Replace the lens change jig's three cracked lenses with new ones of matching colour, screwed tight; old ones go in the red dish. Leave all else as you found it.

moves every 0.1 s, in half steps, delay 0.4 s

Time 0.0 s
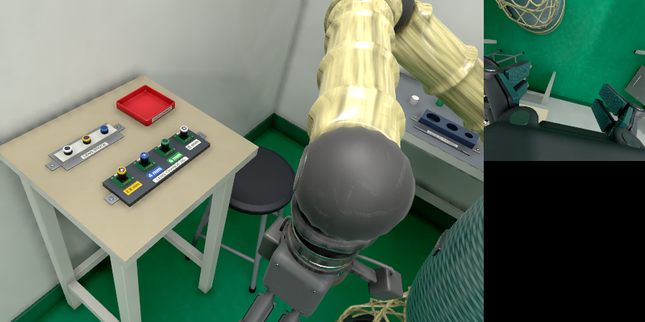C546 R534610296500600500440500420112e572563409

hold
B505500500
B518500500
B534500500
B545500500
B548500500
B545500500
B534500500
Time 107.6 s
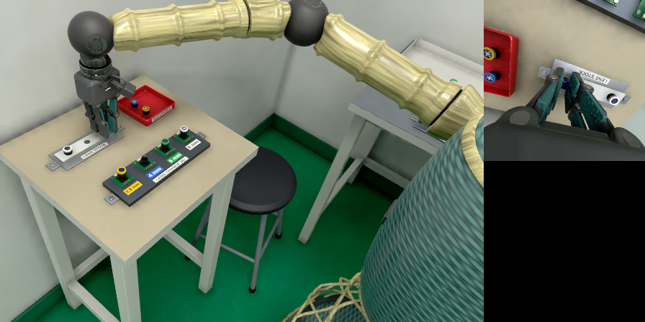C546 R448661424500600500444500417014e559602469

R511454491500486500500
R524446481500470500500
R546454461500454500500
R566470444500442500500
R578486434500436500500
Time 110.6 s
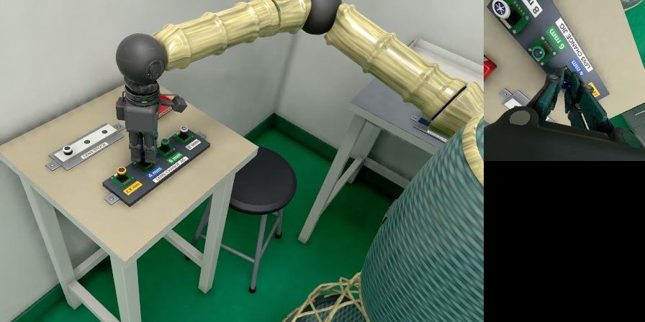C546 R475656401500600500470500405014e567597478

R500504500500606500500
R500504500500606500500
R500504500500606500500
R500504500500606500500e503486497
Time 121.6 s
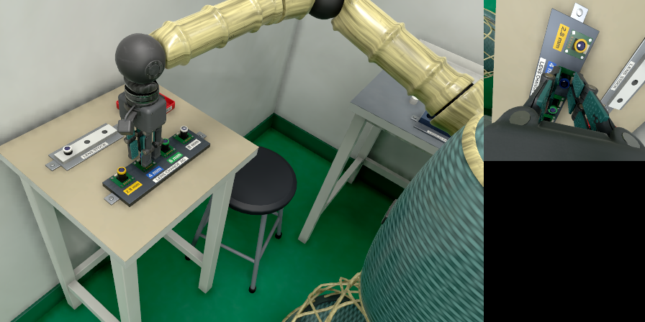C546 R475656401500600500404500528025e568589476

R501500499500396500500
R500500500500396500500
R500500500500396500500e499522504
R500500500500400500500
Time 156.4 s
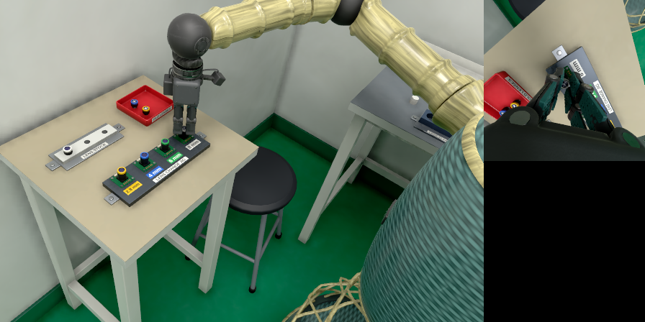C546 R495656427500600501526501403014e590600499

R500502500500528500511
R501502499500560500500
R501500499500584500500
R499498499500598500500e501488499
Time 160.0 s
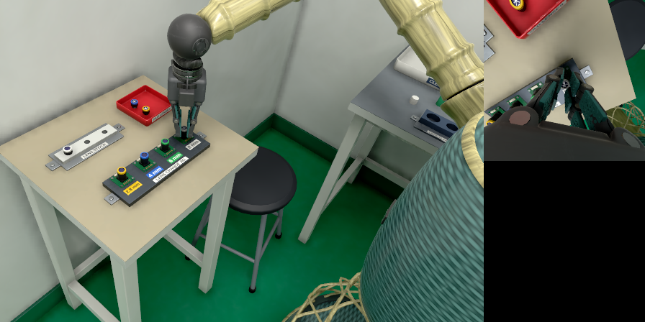C546 R495656427500600500597500526014e592570490

R500498500500396500500e500532514
R500498500500394500500
R500498500500394500500
R500498500500396500500
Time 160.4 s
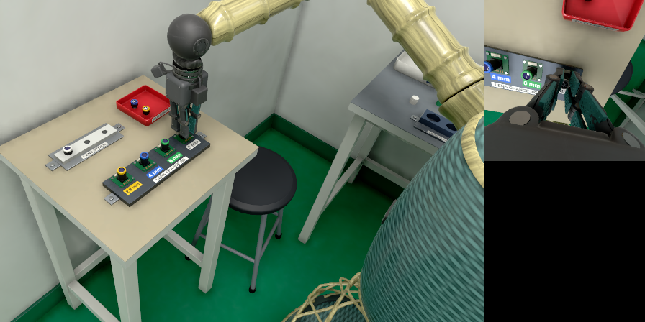C546 R495656427500600501541499591014e592576493

R500498500500396500500e499530510
R501498499500396500500
R501498499500396500500
R501498499500396500500
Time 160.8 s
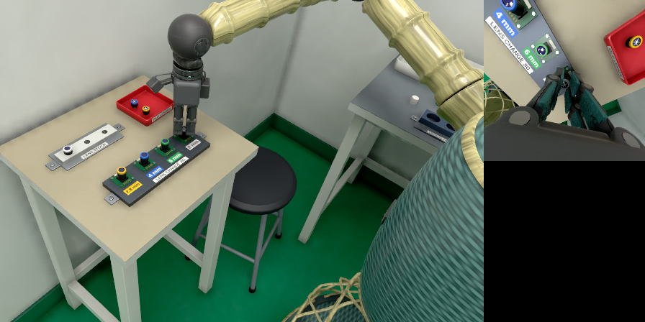C546 R495656427500600500473500596014e592583495

R500498500500396500500e499526507
R500498500500396500500
R500498500500394500500
R501498499500394500500
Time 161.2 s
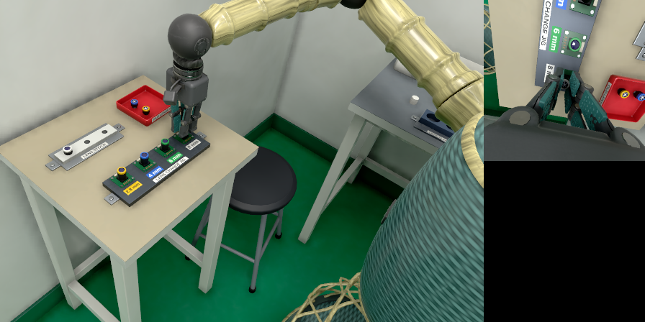C546 R495656427500600500413500549014e592588497

R501498499500396500500e500522506
R501498499500396500500
R501498499500396500500
R501498499500394500500e499520504
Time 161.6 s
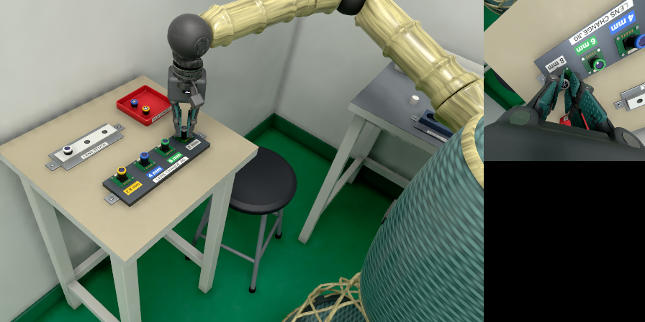C546 R495656427500600500404500472014e591593498

R501498499500396500500
R501498499500398500500
R501498499500412500500
R500498500500428500500e500516503
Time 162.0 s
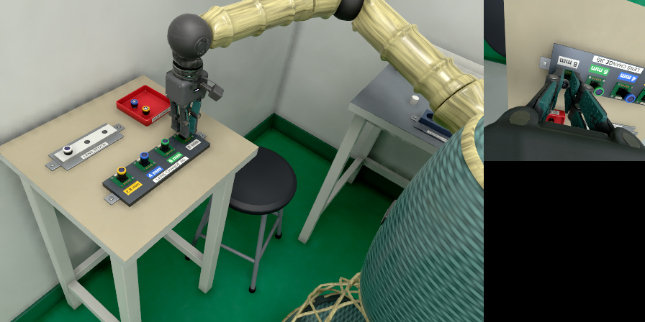C546 R495656427500600501460501408014e591597498

R500498500500460500500
R500498500500486500500
hold
hold
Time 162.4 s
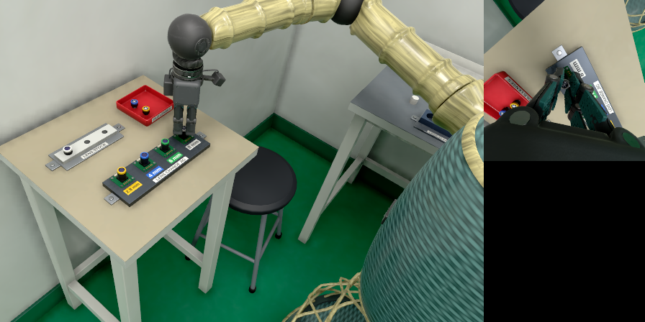C546 R495656427500600501520501402014e590600499

hold
hold
R501498499500528500511
R501498499500560500500
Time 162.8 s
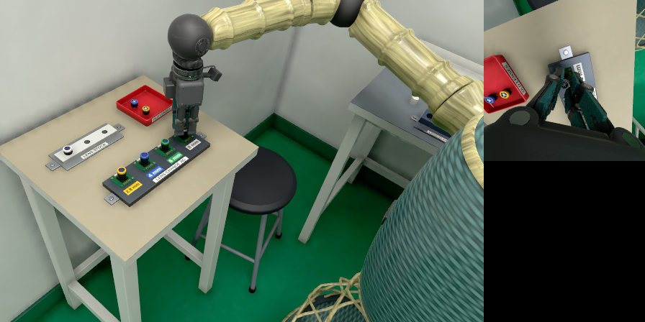C546 R495656427500600501532501405014e590601499

R500498500499582499500
R500498500499596499500e500486497
R500500500500602500500
R500500497500604500500
R501500499500606500500e499486496
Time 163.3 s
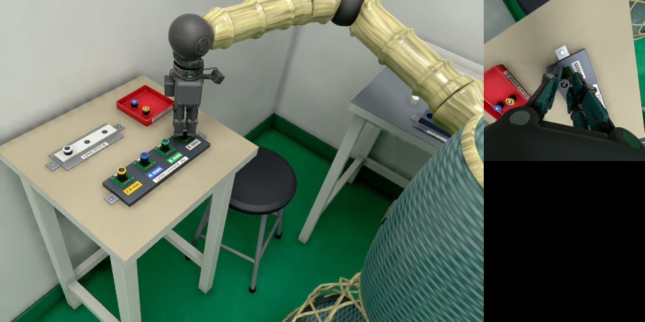C546 R495656427500600500502500400025e591599499

R500498500500606500500
R500500500500604500500
R500498500500604500500
R500500500500606500500e501482496
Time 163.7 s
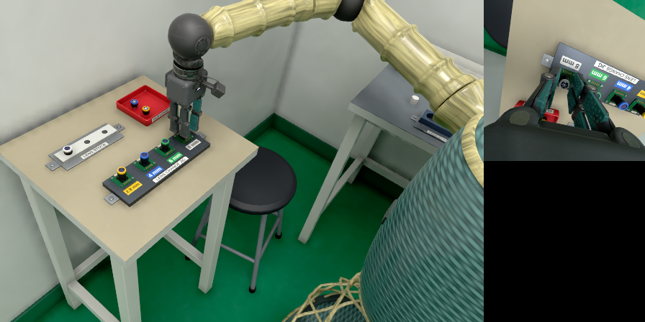C546 R495656426500600500425500434025e591595498

R500500500500604500500
R500500500500604500500
R499498499500604500500
R500498497500604500500e500482494
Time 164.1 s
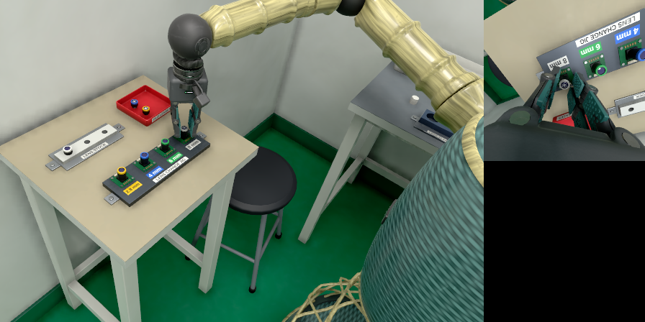C546 R495656427500600500400500497025e591590497

R501500499500604500500
R500500500500604500500
R500498500500604500500
R500498500500604500500
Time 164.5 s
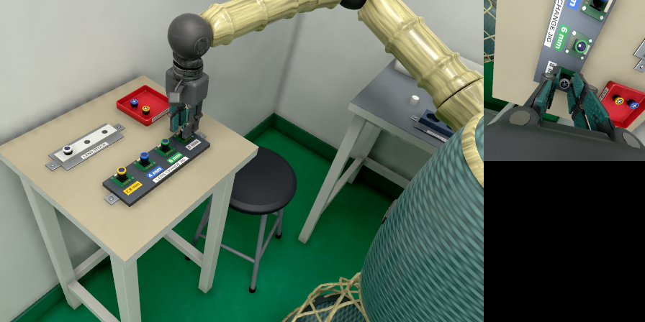C546 R495656427500600500427500569025e591586496

R500500500500604500500e503474491
R500500500500604500500
R500498500500604500500
R500498500501606501500e503472489
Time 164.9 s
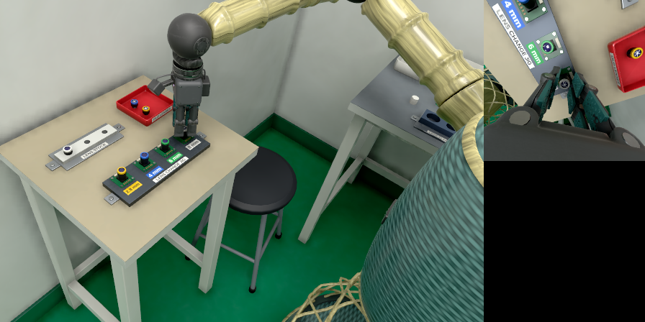C546 R495656427501600500497500600025e592579494

R501500499500604500500
R500500500500604500500
R499498499500602500500
R500498497500590500500
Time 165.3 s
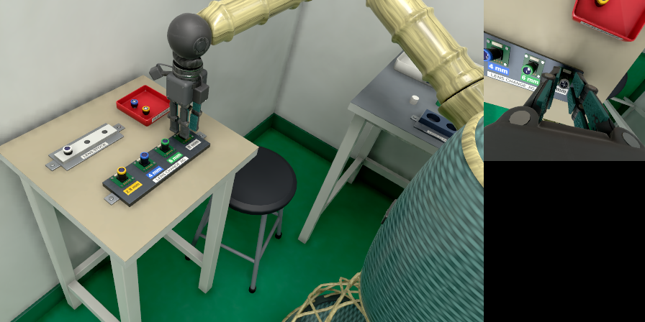C546 R495656427500600500576500566025e592573491

R500500500500568500485
R500500500500512500500
R500498500500456500500
R500498500500420500500
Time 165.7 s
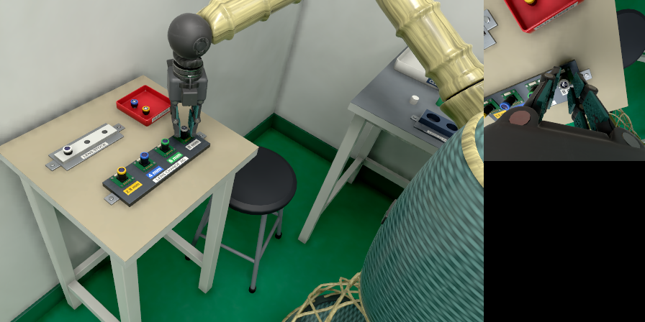C546 R495656426500600500600500504025e592566488

R500498500500402500500e499540521
R500498500500396500495
R500498500500394500500
R501498499500396500500
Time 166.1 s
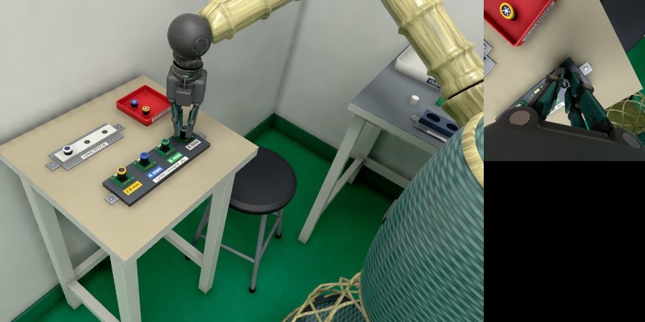C546 R495656427500600500600500508014e592568489

R501498499500396500500
R501498499500396500500e502534516
R501498499500396500500
R500498500499396499500
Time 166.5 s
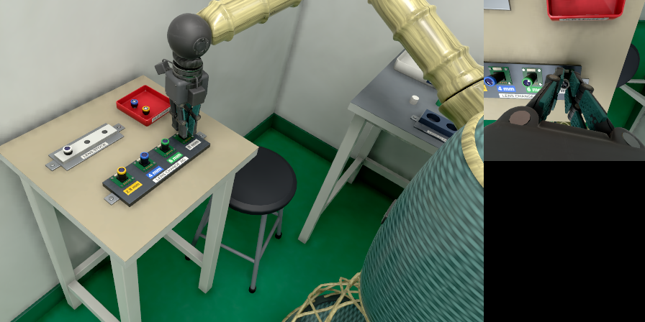C546 R495656427500600501565499576014e592575492

R500498500499396499500
R501498499500396500500
R501498499500396500500e497528509
R501498499500394500500
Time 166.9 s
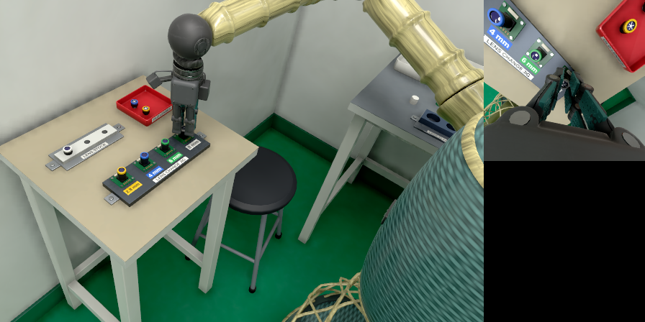C546 R495656427500600500493500600014e592582495

R501498499500396500500
R501498499500396500500
R501498499500396500500e497528506
R501498499500396500500
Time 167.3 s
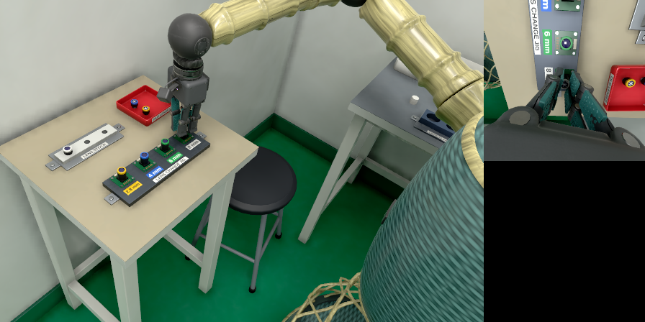C546 R495656427500600500424500565014e592588497

R501498499500396500500
R501498499500394500500
R501498499500394500500
R501498499500396500500e497522503
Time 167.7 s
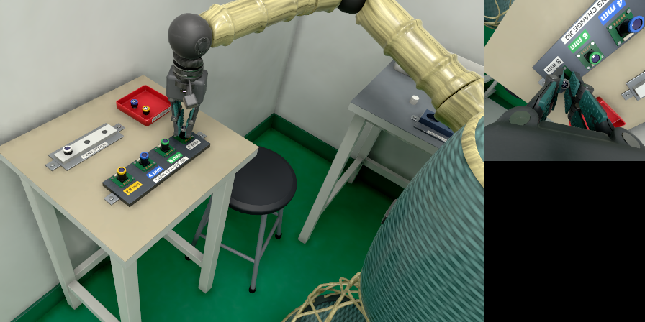C546 R495656427500600500402500483014e591593498

R501498499500396500500
R501498499500396500500
R500498500500398500500
R500496500500410500500e499514501
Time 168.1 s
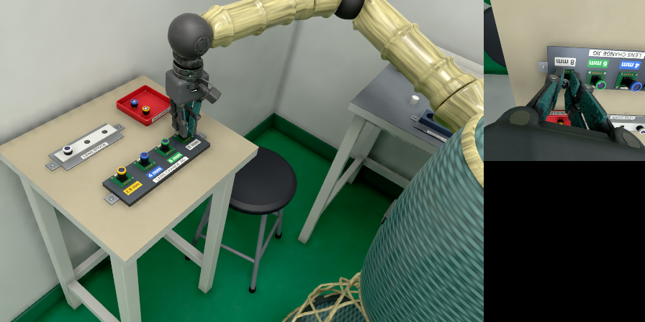C546 R495656427500600500436500424014e591597498

R500496500500428500500
R500498500501458501500
hold
hold
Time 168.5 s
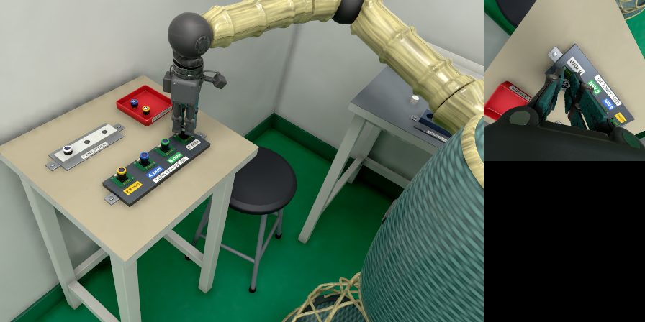C546 R495656427500600500506500400014e591600499

hold
R500488500499508499500
R497476503500520500500
R485470519500534500500
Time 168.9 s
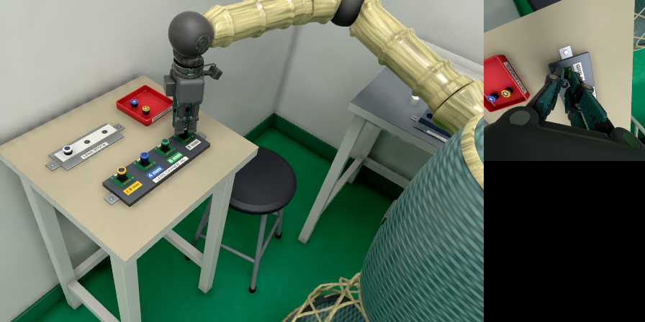C546 R495655427500600500531500405014e591600499

R471472539500544500500
R458482560500548500500e497494497
R449490573500550500500e494500497
R444498577500550500500e493502496
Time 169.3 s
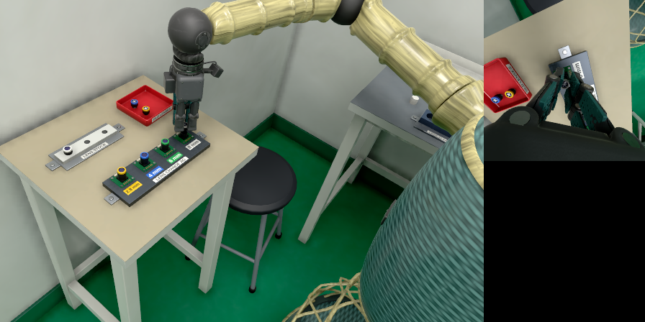C546 R494652427500600500521500402014e591597499

R443504578503552500500e489502492
R451514570503550500500
R460522556501548501500
R476526533501538501500
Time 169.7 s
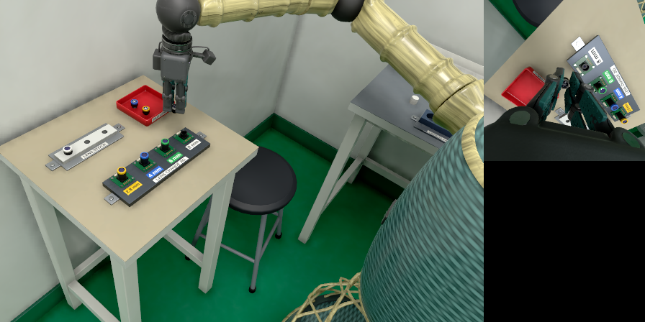C546 R485648441500600499485499401014e590597498

R490524516501524501500
R496514504501512501500
hold
hold
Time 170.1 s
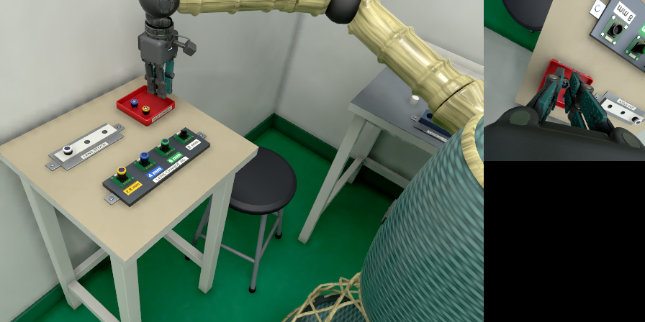C546 R475652455501600500448500414014e587598496

R501498499500500500500
R501500499
R500510500
R501520501
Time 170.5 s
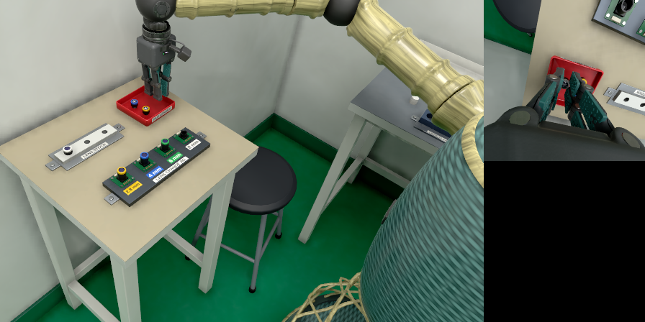C546 R474654456500600500444500417014e587599496

R501528501
R501530501
R501526499
R500516497500500500510
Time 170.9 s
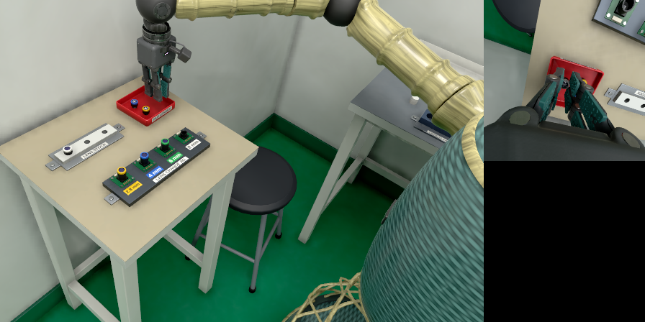C546 R474656456500600500444500417014e587600497

R499508499
R500502500
hold
hold
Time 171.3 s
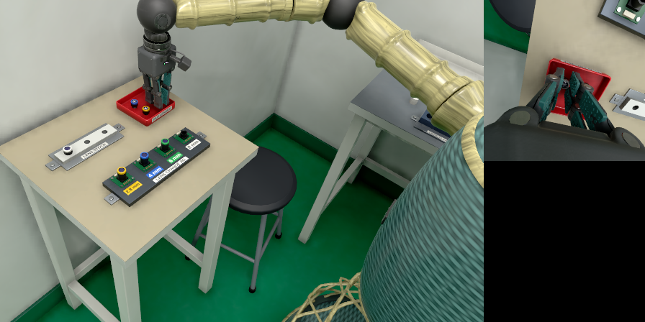C546 R475662456500600500444500417024e587602497

hold
R499486499
R499472496500500500508
R487468482
R473474465
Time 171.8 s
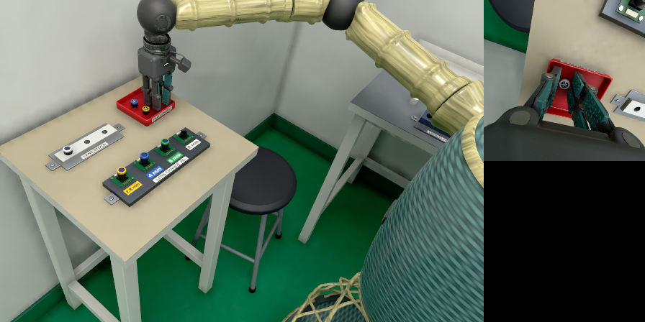C546 R475662456500600500444500417024e587602497

R453484443
R441490423
R434496413e428502433
R431498413e424508426
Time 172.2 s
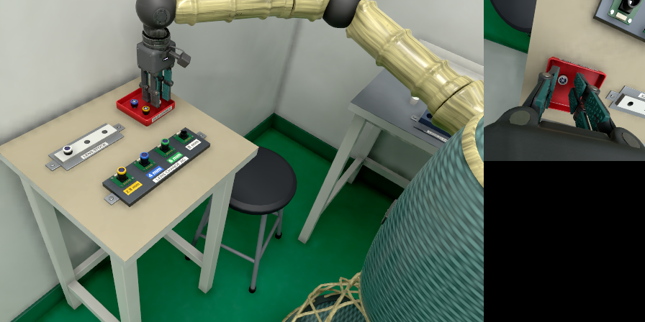C546 R473657454500600500444500417032e584599494

R431500413
R432500412
R431500410
R431502413
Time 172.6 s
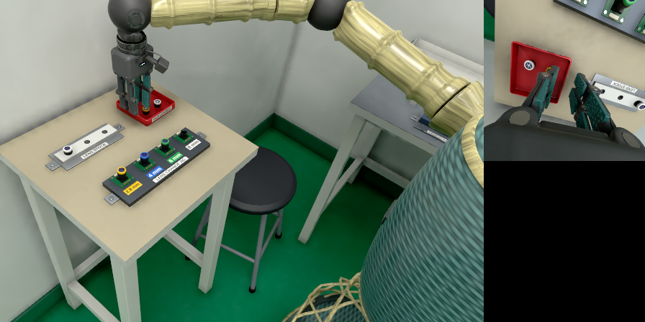C546 R459655438501600500444500417032e568600480

R437502419
R445502430
R460502450
R474504469
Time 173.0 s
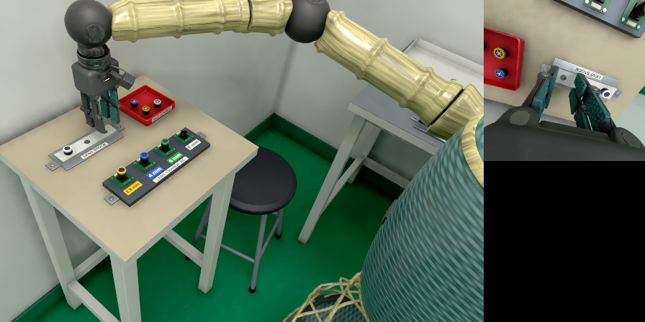C546 R442655417501600500444501417032e553600460

R490502487
R497500497
hold
hold
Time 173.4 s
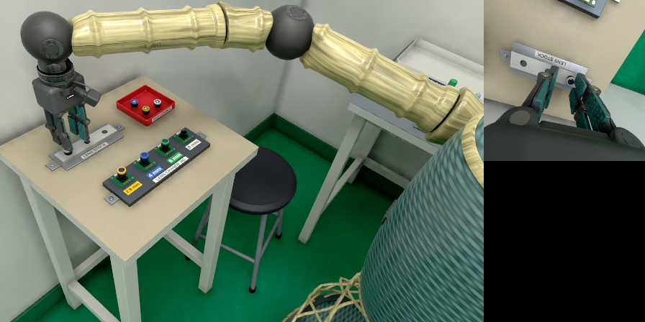C546 R433655406501600500444501417032e545601446

R501512499
R503524500
R501526501
R499520501
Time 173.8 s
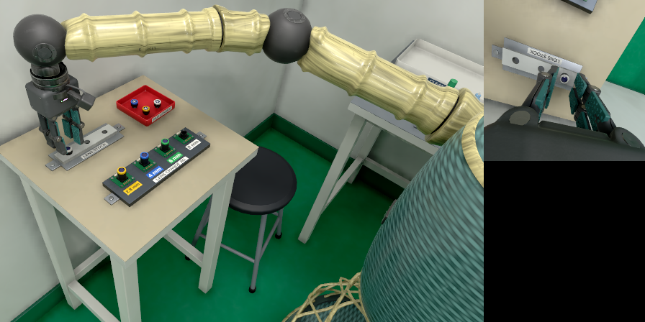C546 R433655404500600500444500417032e545602445

R500510500
hold
R500500500500500500478
hold
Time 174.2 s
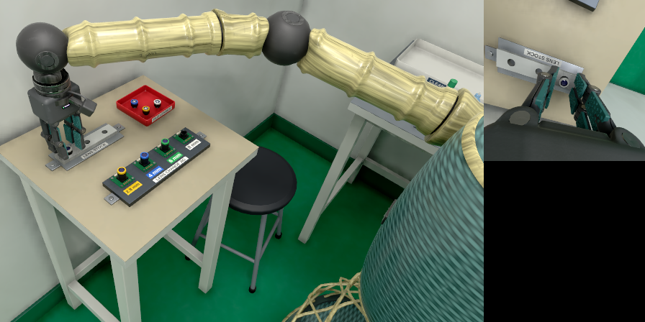C546 R433660405500600500444500417032e545604446

hold
hold
hold
hold
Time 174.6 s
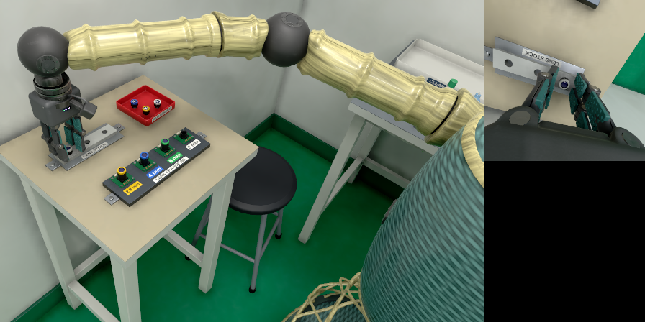C546 R433661405500600500444500417025e545604446

R501488499500500500495
R503474500
R510458504500494500500
R523448508500484500500
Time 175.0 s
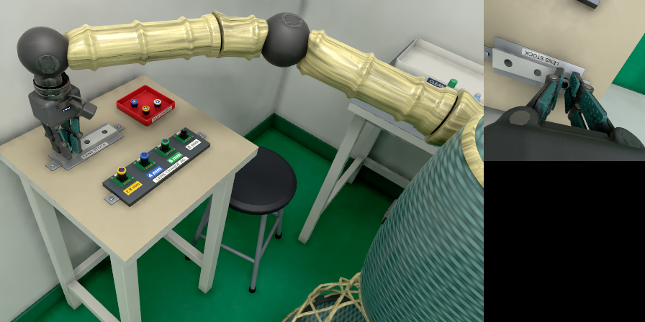C546 R433661405500600500444500417014e545604446

R548452519500474500500
R574466527500468500500
R590482534499466499500
R595494534497466497500
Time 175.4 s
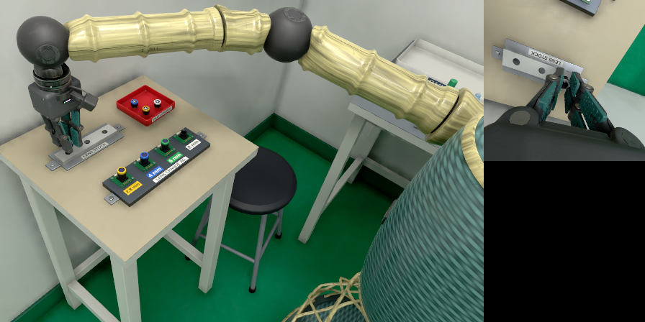C546 R435653405500600500448500414014e547600448

R598500534499464499500
R598500537500464497500
R598500537500464497500
R597502536500466497500e566512573
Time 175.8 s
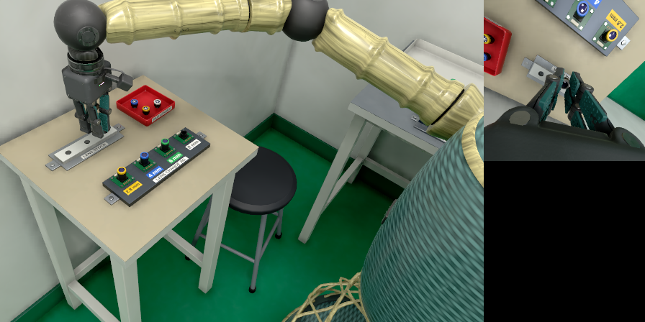C546 R453648412499600500471500404014e559596468

R599502536500466497500e569514570
R597504536500464497500e571506564
R585510530500464497500e564508554
R567518523500466497500
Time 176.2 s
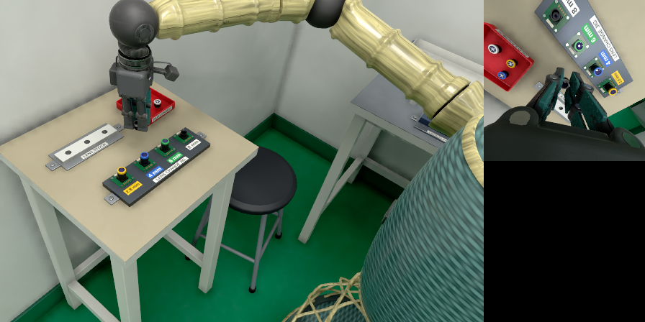C546 R474648419499600501497501400014e575596485

R538526515500474497500
R517526505499482499500
R504516501499490499500
hold
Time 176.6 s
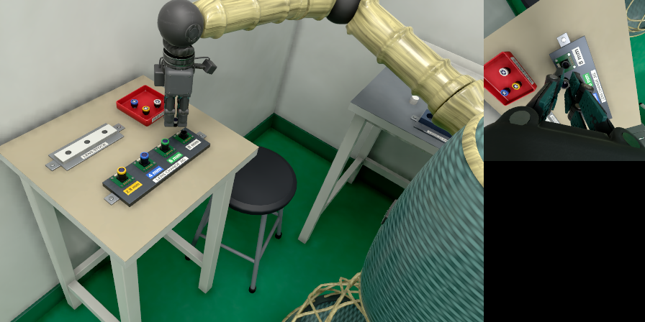C546 R493650426499600500523501403014e589598497

hold
hold
R500504497
R501510499
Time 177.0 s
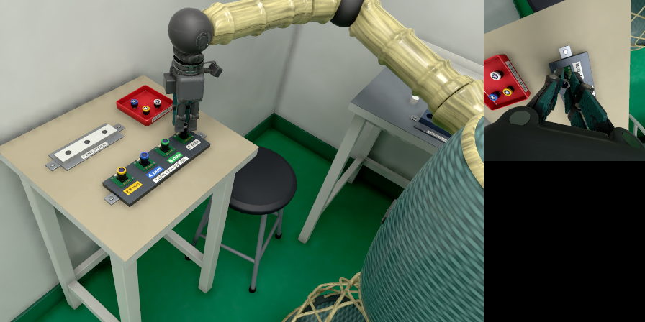C546 R495654427500600500532500405014e591600499

R500512500
R500510500
R499508499
R500506500
R501504499
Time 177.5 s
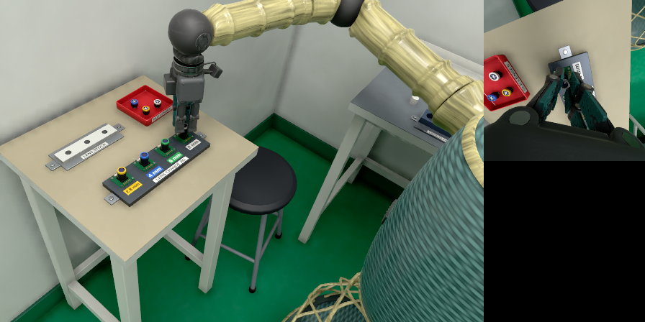C546 R495655427500600500531500405014e590601499

hold
hold
R501504499500528500500
R501504499500558500500
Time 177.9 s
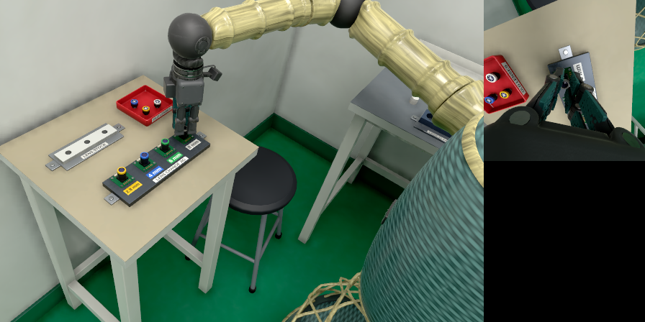C546 R495656427500600500531500405014e590602499

R501504499501582499500e497496497
R500504500501598499500
R500504500500604500500
R500504500500604500500
R500504500500604500500
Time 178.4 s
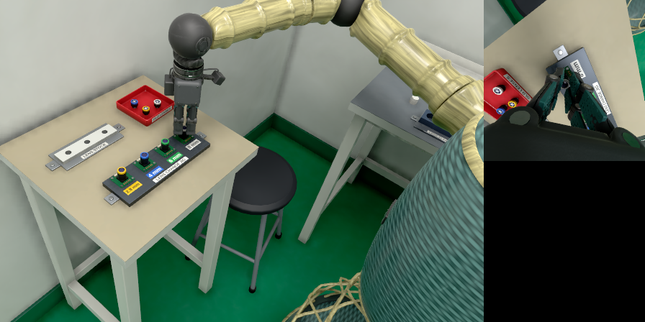C546 R495656427500600500494500400014e590600499

R500504500500606500500e501488499
R500504500499604499500
R500504500499604499500
R501504499500604500500
